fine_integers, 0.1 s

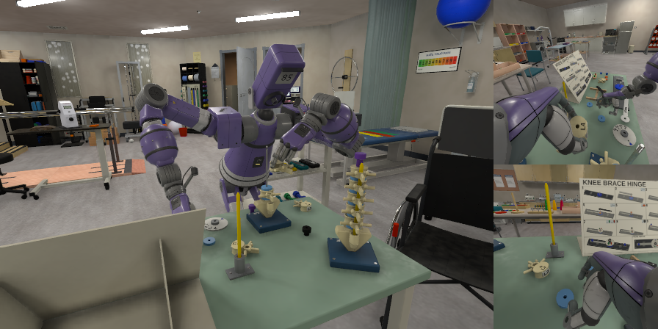R 437 -384 39, 21 49 -85, 92 -39 0, 27, tips 17 18 106, 16 77 107, 6 44 74, -10 40 66. L 494 -145 252, -39 -29 -88, -60 80 0, 25, tips 15 -19 124, 15 -75 126, 6 -45 63, -10 -43 56. Base. Camera 1179 -527 473, -89 36 -28, 38 92 -2
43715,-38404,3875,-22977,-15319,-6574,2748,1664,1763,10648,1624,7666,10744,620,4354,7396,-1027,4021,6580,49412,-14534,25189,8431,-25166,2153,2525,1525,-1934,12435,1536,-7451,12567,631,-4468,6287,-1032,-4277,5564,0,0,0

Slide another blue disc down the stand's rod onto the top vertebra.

43706,-38403,3882,-22979,-15322,-6570,2738,1702,1794,10646,1584,7639,10742,622,4359,7384,-1025,4030,6548,46541,-14227,29389,6976,-25549,1777,1016,1610,-2841,12313,1625,-6526,12438,633,-4472,6282,-1030,-4281,5556,1,0,0
